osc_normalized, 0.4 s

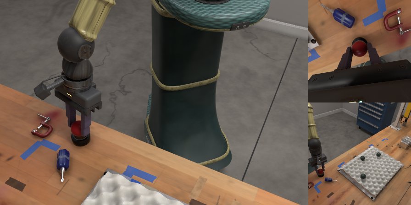R 385 -489 51, 10 -14 -98, -83 -55 0, 38. Camera 985 -484 679, -69 22 -69, 30 95 0

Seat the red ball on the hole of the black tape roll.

[0.001, -0.001, -0.063, 0.000, 0.000, 0.000, 0.41]
